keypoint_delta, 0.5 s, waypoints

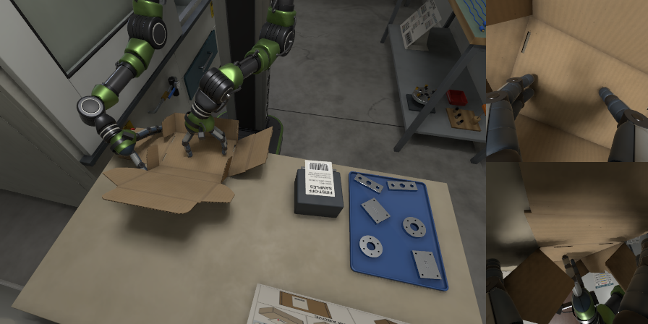R -312 655 505, 75 66 8, -6 -6 100, 126, tips 0 -103 127, 12 103 129, -12 102 129. L -151 652 510, 5 98 -21, -99 2 -13, 99, tips 0 59 146, 12 -57 147, -12 -59 146. Base. Camera 1472, -4 82 58, 100 4 0

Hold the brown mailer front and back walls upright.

R512491532496490487499519478t500500500i500500500m500500500 L501509501507500501498498501t500498500i500500500m500503501 B501500500
